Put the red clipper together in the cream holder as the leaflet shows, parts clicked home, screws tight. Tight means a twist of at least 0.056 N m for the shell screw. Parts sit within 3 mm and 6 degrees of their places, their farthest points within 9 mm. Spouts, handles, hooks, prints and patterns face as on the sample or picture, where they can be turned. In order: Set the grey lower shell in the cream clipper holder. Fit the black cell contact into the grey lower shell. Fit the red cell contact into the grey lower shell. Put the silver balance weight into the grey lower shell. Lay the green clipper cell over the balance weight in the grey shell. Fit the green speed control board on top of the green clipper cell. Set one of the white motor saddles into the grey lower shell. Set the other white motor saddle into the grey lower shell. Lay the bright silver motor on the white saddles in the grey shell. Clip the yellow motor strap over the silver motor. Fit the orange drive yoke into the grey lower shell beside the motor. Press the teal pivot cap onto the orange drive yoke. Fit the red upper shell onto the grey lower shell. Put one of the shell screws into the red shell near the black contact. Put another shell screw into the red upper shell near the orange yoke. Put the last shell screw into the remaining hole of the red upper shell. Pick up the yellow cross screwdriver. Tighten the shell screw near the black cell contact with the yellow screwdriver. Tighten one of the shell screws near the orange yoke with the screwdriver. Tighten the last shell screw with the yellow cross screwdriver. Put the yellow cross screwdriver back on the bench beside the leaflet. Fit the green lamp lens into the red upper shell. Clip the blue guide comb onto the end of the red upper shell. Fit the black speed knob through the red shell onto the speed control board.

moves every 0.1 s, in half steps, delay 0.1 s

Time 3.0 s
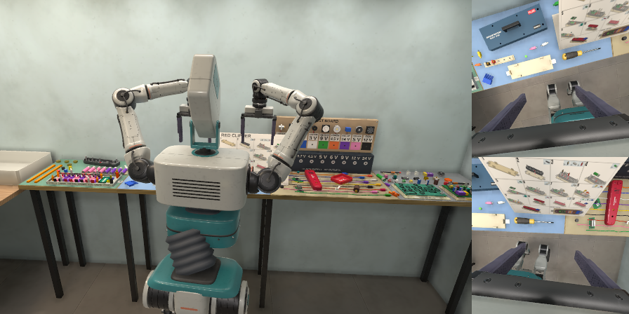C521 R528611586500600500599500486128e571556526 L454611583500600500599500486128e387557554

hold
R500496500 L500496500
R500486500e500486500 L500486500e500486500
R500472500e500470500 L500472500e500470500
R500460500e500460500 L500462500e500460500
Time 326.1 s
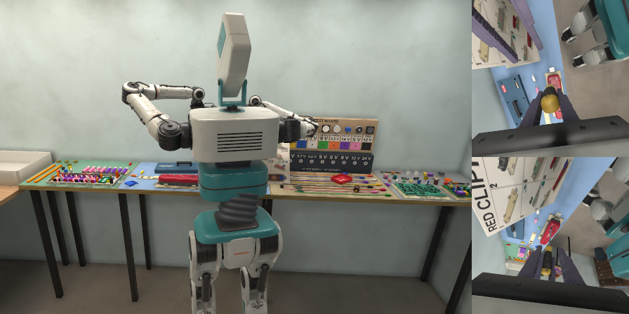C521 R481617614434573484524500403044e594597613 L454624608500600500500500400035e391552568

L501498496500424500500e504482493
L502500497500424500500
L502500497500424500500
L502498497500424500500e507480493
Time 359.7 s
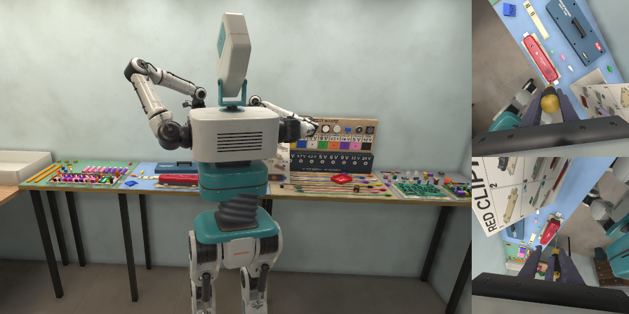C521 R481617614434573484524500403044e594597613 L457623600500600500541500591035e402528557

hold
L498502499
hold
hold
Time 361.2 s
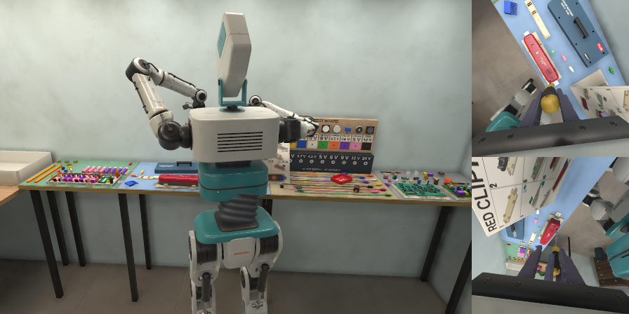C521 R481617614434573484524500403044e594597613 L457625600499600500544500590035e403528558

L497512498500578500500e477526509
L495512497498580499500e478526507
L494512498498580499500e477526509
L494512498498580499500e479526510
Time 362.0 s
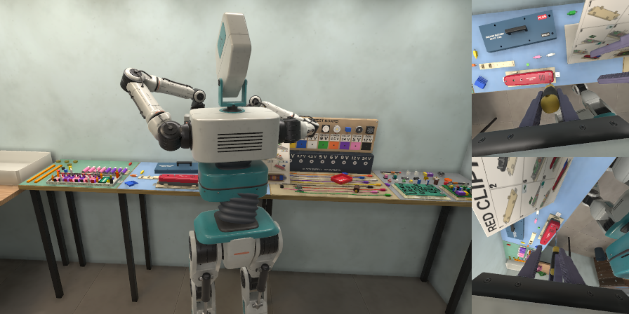C521 R481617614434573484524500403044e594597613 L456625599499600500600501502035e395538561

L493512503500580500500e484526509
L495512504500580500500e487524508
L495512504500580500500e490524508
L495512504500580500500e490524508
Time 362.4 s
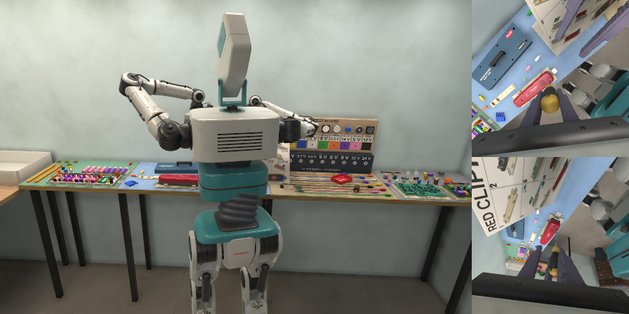C521 R481617614434573484524500403044e594597613 L455625600500600500579500438035e392543563

L495512504500580500500e490524508
L497512505500580500500e490522508
L497512505500578500500e492522509
L497512505500578500500e492522509
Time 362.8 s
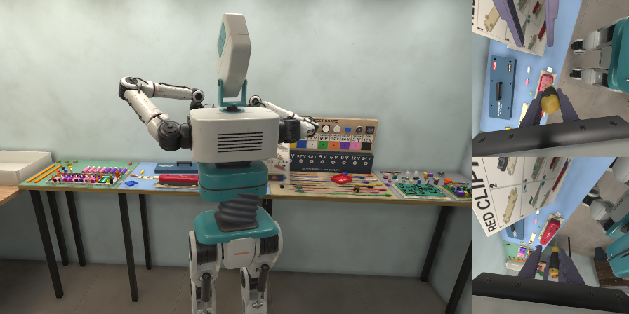C521 R481617614434573484524500403044e594597613 L455625600500600500537500407035e390547564

L499512504500580500500e494522508
L499512504500580500500e494522508
L499512504500580500500e494520508
L499512504501580498500e496520507
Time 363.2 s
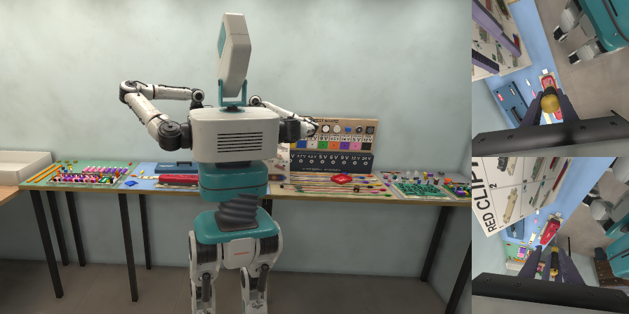C521 R481617614434573484524500403044e594597613 L455625601499600499471499404035e389551566

L501512503501580498500e496520507
L502512504500580500500e497518508
L502512504500580500500e499520509
L503512502501580498500e497520508
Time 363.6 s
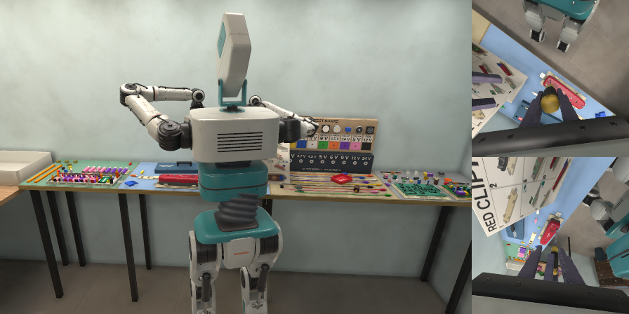C521 R481617614434573484524500403044e594597613 L455625602499600499422499438035e389554567

L503512502501580498500e496520507
L503512502501580498500e498518506
L503512502500580500500
L503512499500574500500
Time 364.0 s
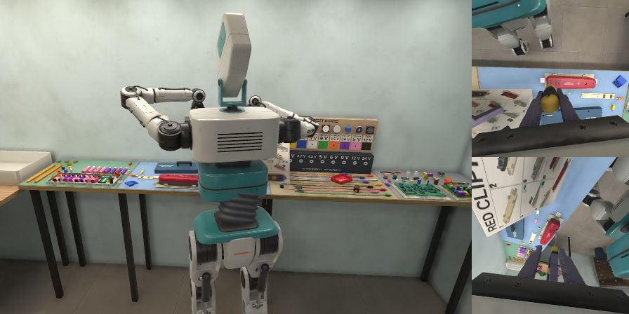C521 R481617614434573484524500403044e594597613 L456625602499600499400499493035e389557569

L500512500501546498500
hold
hold
hold
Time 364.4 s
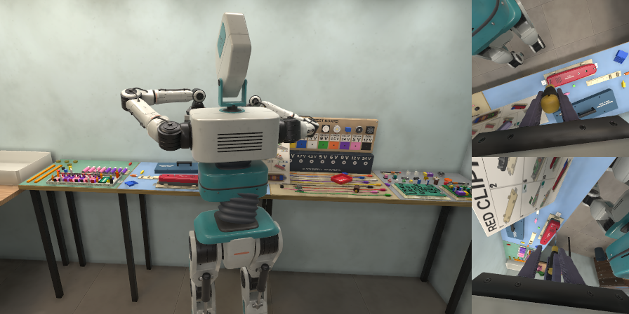C521 R481617614434573484524500403044e594597613 L456625602500600500402500521035e389560570

L500500500500494500500
L500490500500484500500
L497488501500458500500e500484493
L497492501502432501500e500482493
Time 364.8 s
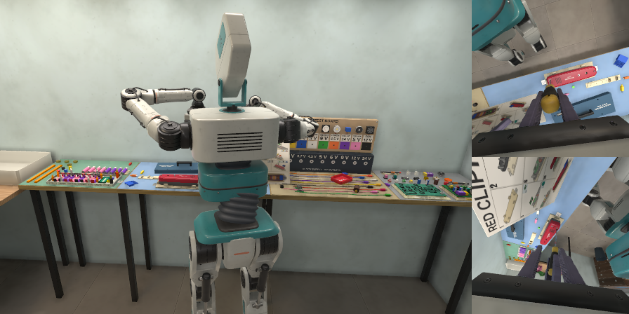C521 R481617614434573484524500403044e594597613 L456624602500600499401500511035e389559570

L497498501502420501500e500482493
L496500499500420500500
L497500498500420500500
L497500498500418500500e501482491
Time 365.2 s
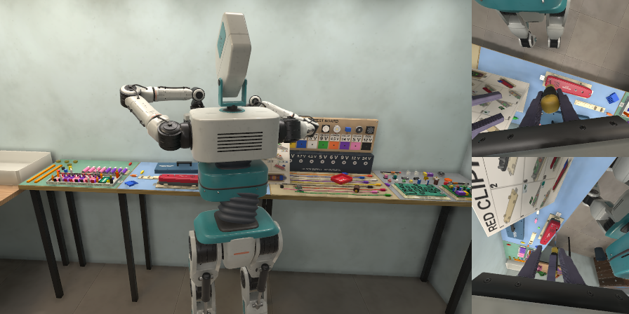C521 R481617614434573484524500403044e594597613 L455624602500600500408499460035e389556568

L497498498500418500500
L498498496500418500500
L498500496500418500500e504480491
L498500496500418500500
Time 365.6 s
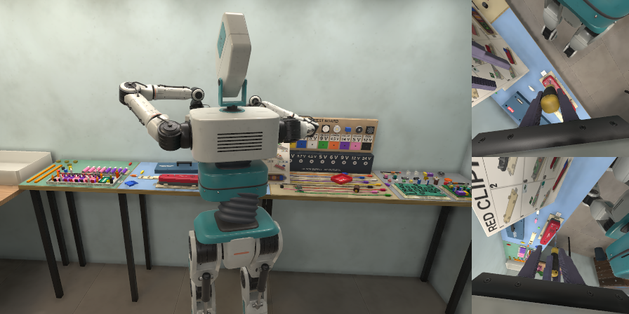C521 R481617614434573484524500403044e594597613 L455624602500600500457500410035e389552566

L501498496500418500500
L499498497500418500500e506480492
L499500497500420500500
L501500496499420502500
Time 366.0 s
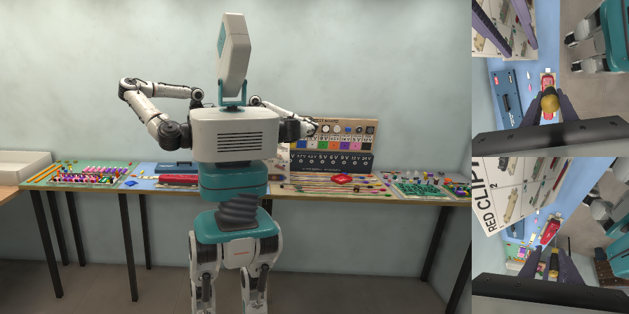C521 R481617614434573484524500403044e594597613 L454624601500600500510500401035e389548564

L503500495500418500500e510478492
L502498497500418500500
L502498497500418500500
L502498497500418500500e513476492
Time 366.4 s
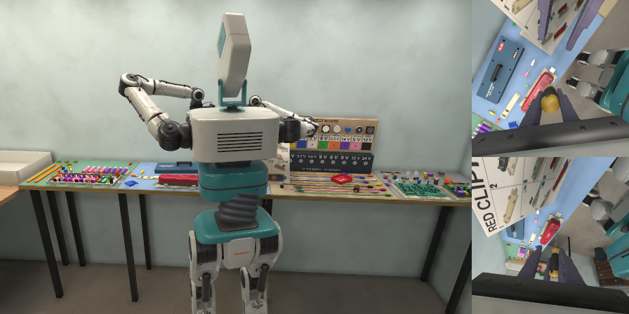C521 R481617614434573484524500403044e594597613 L455624600500600500572500431035e391544562

L504500498500418500500
L504500498500418500500
L504500498500418500500e516476491
L503498499500418500500
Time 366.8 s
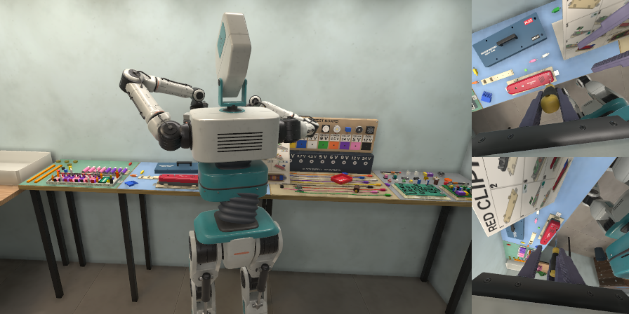C521 R481617614434573484524500403044e594597613 L455624600500600500598500479035e394539561

L504498501502418501500
L504500501500420500500e522474493
L503500502500420500500
L505498503500418500500
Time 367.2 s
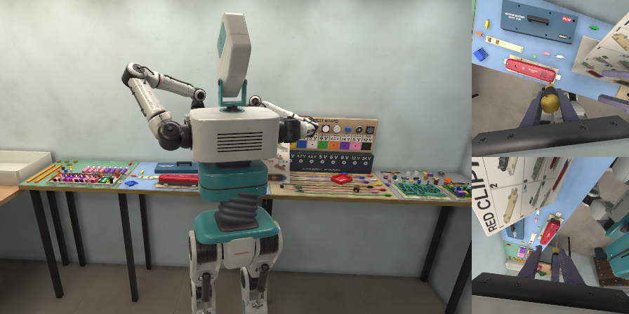C521 R481617614434573484524500403044e594597613 L456624600500600500588500547035e398533559

L503498502500418500500e524474489
L502498504502418501500
L502498504502418501500e509490497
L501500503500424500500
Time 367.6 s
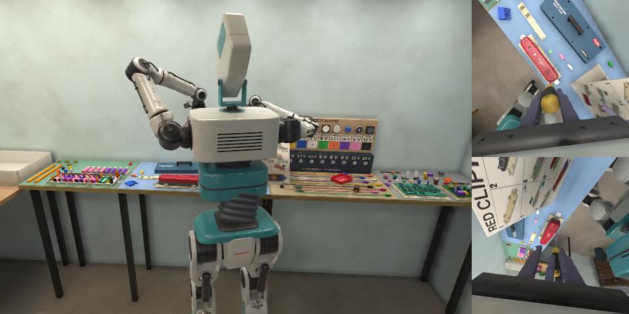C521 R481617614434573484524500403044e594597613 L457624600500600500550501586035e403528557

L499506502501454498500
L500510500
L501512498500498500500
L500510500500504500500
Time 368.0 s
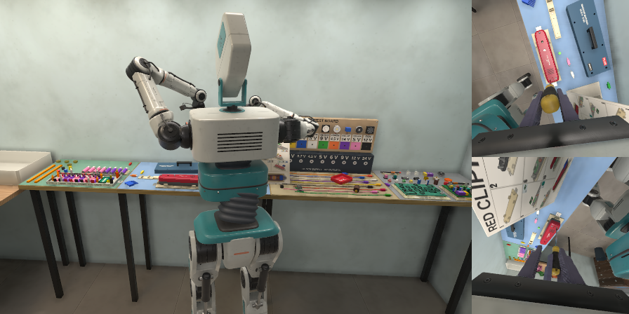C521 R481617614434573484524500403044e594597613 L457625601500600500516500599035e404527557

L500510500500534500500
L499510497500564500500
L497510498498576499500
L497510498498580499500e477526509
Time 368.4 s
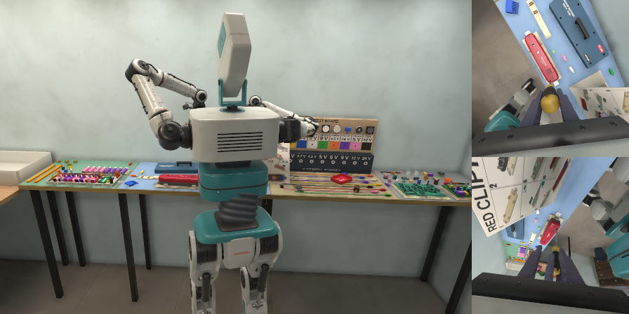C521 R481617614434573484524500403044e594597613 L457625600499600500539500592035e402529559

L495510497498580499500e480524508
L495510497500580500500e478526507
L494510498500580500500e479526510
L496510499498580499500e482526509
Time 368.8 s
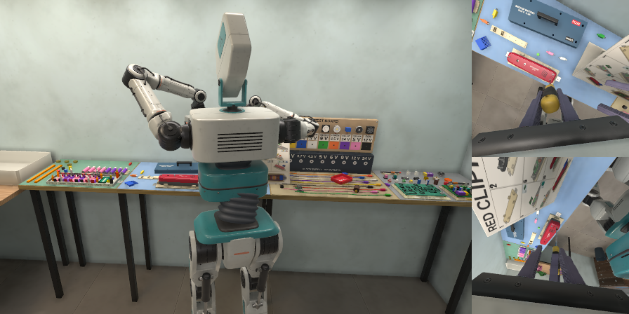C521 R481617614434573484524500403044e594597613 L457625600499600500588501548035e398534560

L494510501500580500500e483526508
L496510499500578500500e483526508
L494510501500578500500e484526509
L494510501500580500500e486524507
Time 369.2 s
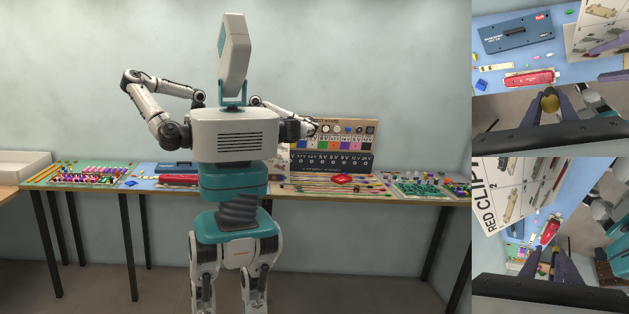C521 R481617614434573484524500403044e594597613 L456625600499600500600501498035e394539562

L493510503500580500500e486526507
L495510504500580500500e487524508
L495510504500580500500e490524508
L495510504500580500500e490522508
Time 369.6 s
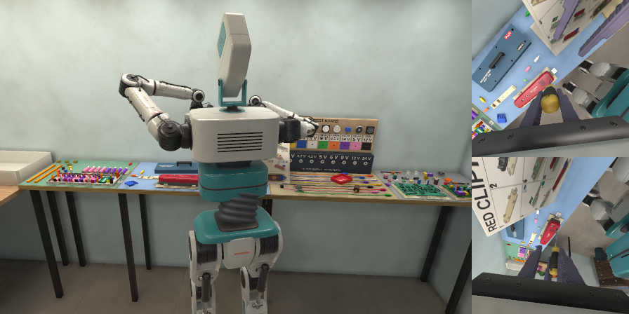C521 R481617614434573484524500403044e594597613 L455625600500600500577500436035e391544563

L497510505500580500500e490522508
L498510503500580500500e493520507
L498510503500578500500e493522507
L498510503500578500500e493522507
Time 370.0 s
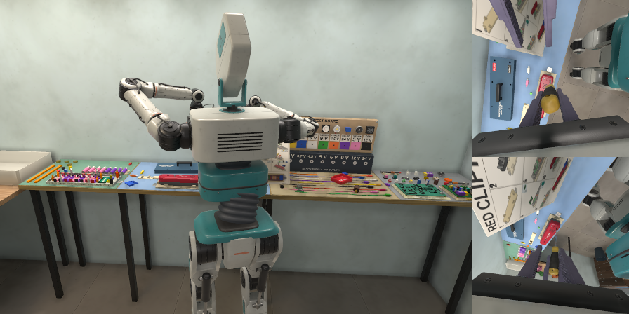C521 R481617614434573484524500403044e594597613 L454626601500600500528500404035e390548564

L499510504500580500500e493520507
L499510504500580500500e494520508
L499510504500580500500e494520508
L499510504501580498500e496520507
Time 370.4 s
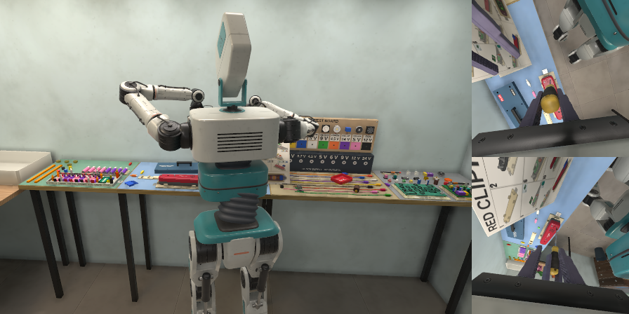C521 R481617614434573484524500403044e594597613 L455626601499600499470499405035e389552566

L499510504501580498500e497518505
L502510504500580500500
L502510504500580500500
L503510502501580498500
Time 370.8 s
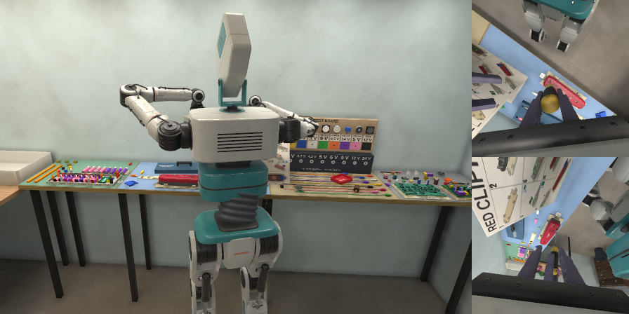C521 R481617614434573484524500403044e594597613 L455626602499600499421499438035e389555568

L502510501501578498500e497518505
L503510502501580498500e499512504
L503510502500580500500e500514507
L504510501500574500500e500516507
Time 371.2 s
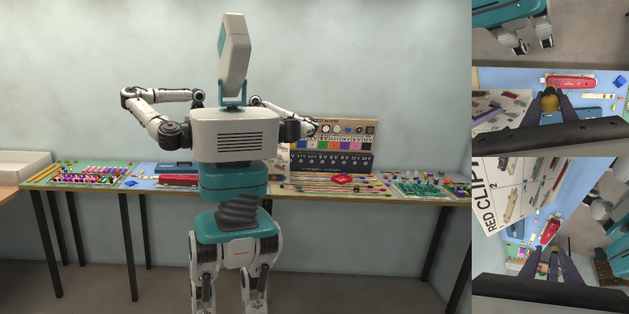C521 R481617614434573484524500403044e594597613 L456626602500600500401500486035e389558569

L502510501501546498500
L500510500501518498500
hold
hold
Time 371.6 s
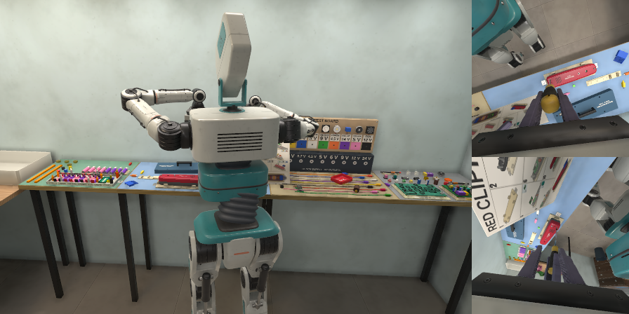C521 R481617614434573484524500403044e594597613 L456626602499600500402500521035e389560570

L499500502500494500500
L499490502500484500500
L497488501501458498500
L496494499500432500500
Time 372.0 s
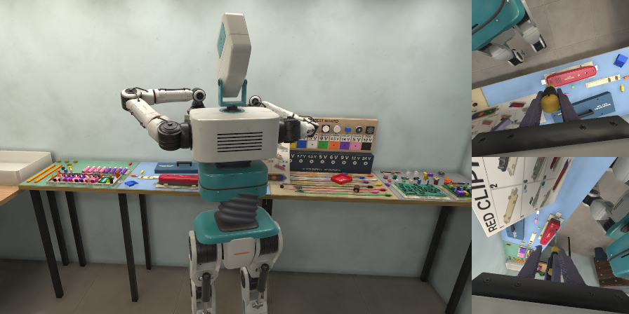C521 R481617614434573484524500403044e594597613 L456624603500600500401500511035e389559570

L496498499500422500500e502484494
L497498501502418501500
L497500498500418500500e501480491
L498500496500418500500
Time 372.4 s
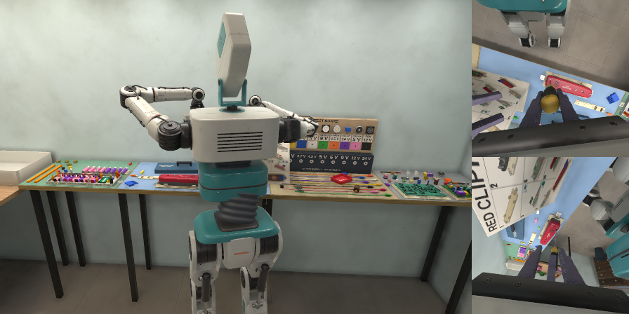C521 R481617614434573484524500403044e594597613 L455624602500600500412500452035e388556568

L497498498500418500500
L497498498500418500500e503484492
L498500496500418500500
L499500494500420500500e504480491
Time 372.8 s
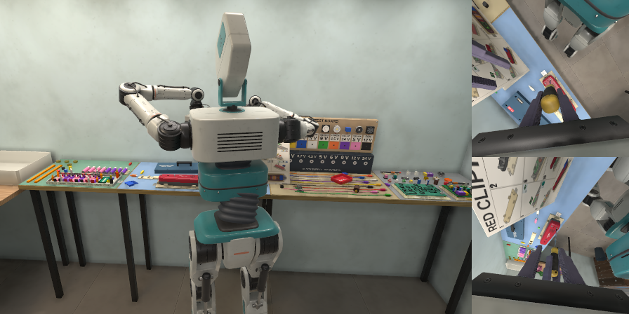C521 R481617614434573484524500403044e594597613 L454624602500600500457500410035e388553566

L501500496500420500500
L501498496500418500500
L501498496499418502500e506478492
L499498497500418500500
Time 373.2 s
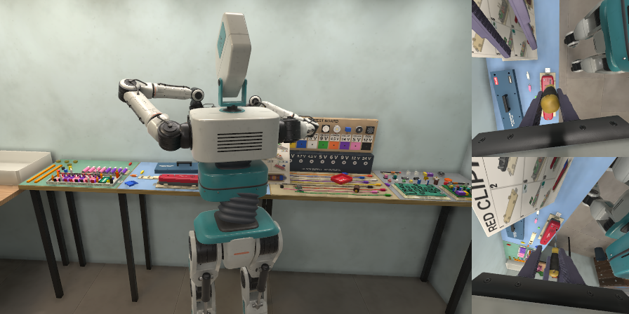C521 R481617614434573484524500403044e594597613 L454624601500600500518500402035e389549564

L501500496500418500500
L502500497500418500500e509480494
L504500498500418500500
L504498498500418500500e511476491
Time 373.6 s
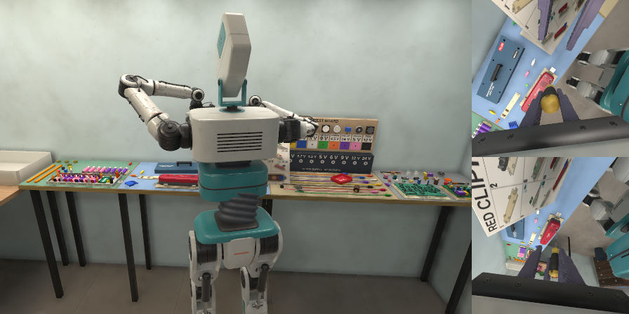C521 R481617614434573484524500403044e594597613 L455624600500600500572500431035e391545563

L502498497500418500500
L504498498500418500500
L504500498500420500500e516476494
L504500501500420500500
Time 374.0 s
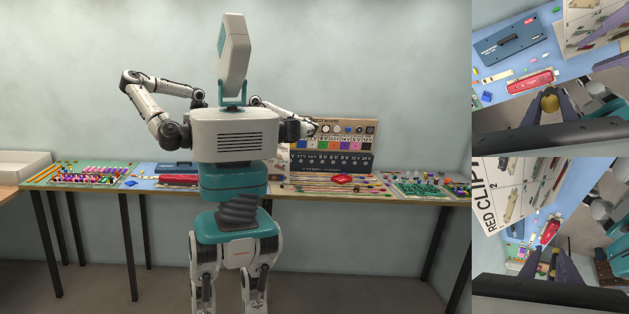C521 R481617614434573484524500403044e594597613 L455624600500600500599500487035e393540561

L504500501500418500500
L504500501500418500500e518474491
L503498502500418500500
L503498502502418501500
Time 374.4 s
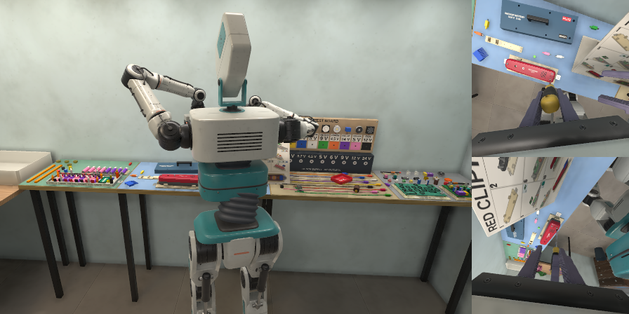C521 R481617614434573484524500403044e594597613 L456624600500600499588500547035e397534560

L503498502502418501500e524472489
L503498502500418500500
L502498504500418500500
L499500504500424500500e507494497
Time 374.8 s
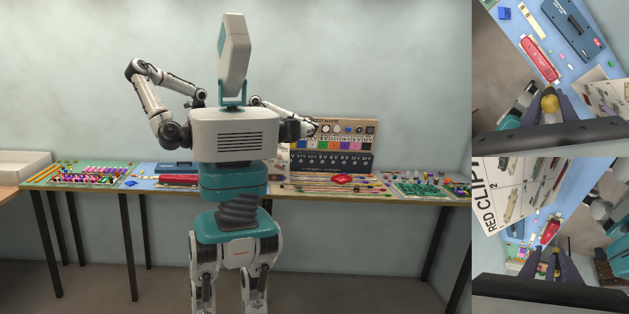C521 R481617614434573484524500403044e594597613 L457624600500600500543501590035e402529558

L501506503501454498500
L500512500
L500512500
L501510498500506500500
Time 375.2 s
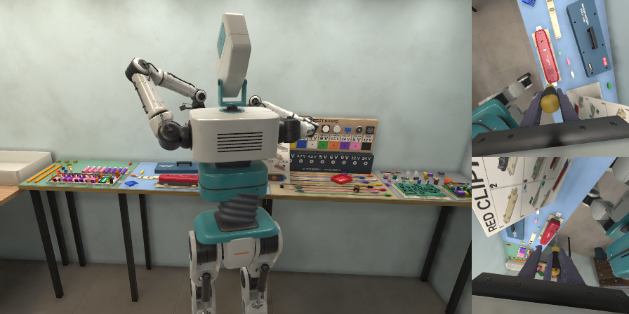C521 R481617614434573484524500403044e594597613 L457626601500600500516500599035e403528558

L501510498500532500500
L499510497500562500500
L497510498498578499500
L495510497499580497500e474528509
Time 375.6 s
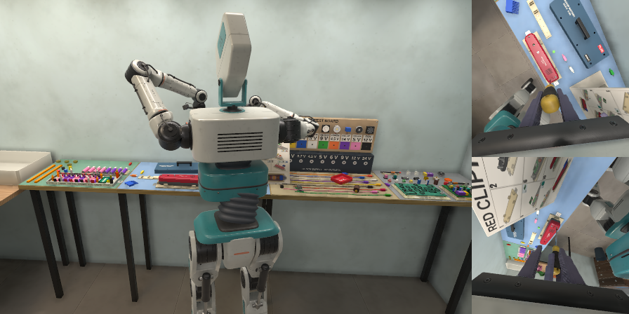C521 R481617614434573484524500403044e594597613 L457626600499600500539500592035e402530559

L495510497501580498500e478524507
L497510498500580500500e482526509
L496510499500580500500e482528509
L496510499498580499500e482526509
